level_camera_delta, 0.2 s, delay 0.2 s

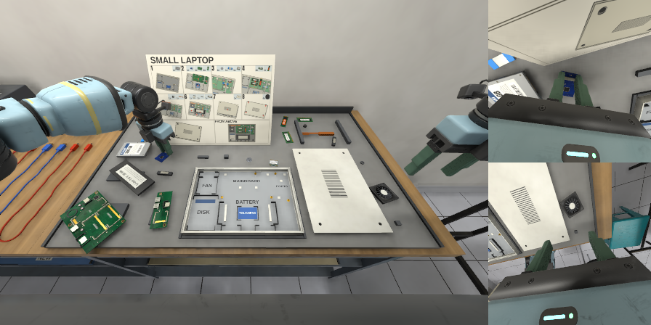R 404 291 226, 1 100 0, 100 -1 -3, 70. L -286 449 437, 0 100 0, 87 0 -49, 20. Base. Head 0 50. Camera 475, 0 76 64, 100 0 0

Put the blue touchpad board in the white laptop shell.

R500500501 L500485499500500500498 B500500500
